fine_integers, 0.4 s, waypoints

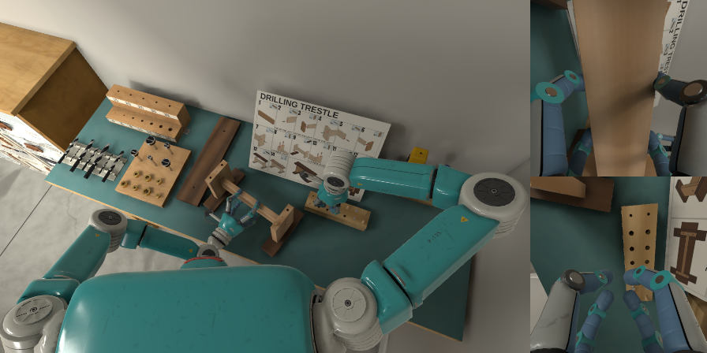R 349 -313 161, -1 0 -100, 26 -97 0, 20, tips 0 -17 123, 17 0 123, 0 16 123, -16 0 123. L 397 -68 88, 78 -62 -2, 45 54 72, 78, tips 0 48 123, 44 0 123, 0 -43 122, -49 0 122. Base. Camera 28 -166 1025, 44 4 -90, -4 -100 -7
34945,-31286,16119,31143,4125,-99,1965,0,-1671,12312,1658,0,12294,0,1634,12311,-1638,0,12305,39677,-6786,8848,10669,11811,970,7794,0,4806,12252,4423,0,12264,0,-4329,12236,-4925,0,12198,0,0,0

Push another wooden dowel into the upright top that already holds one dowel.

37359,-39164,9946,30934,5199,-106,2019,0,-1699,12372,1713,0,12339,0,1670,12325,-1679,0,12378,39665,-6781,8925,10655,11789,995,6261,0,398,10739,-1581,-500,8664,800,1367,8336,468,-300,9597,2,2,-6
